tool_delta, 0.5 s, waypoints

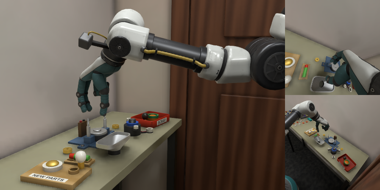R -121 167 713, 1 100 0, -75 0 66, 49, tips 15 15 124, 24 79 126, 6 79 125, -10 40 66, -21 39 60. Base. Camera 284, 0 18 98, 100 0 0

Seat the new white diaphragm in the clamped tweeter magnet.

R622475525499501463501t500500500i500500500m500500500r500500500l500500500 B500500500
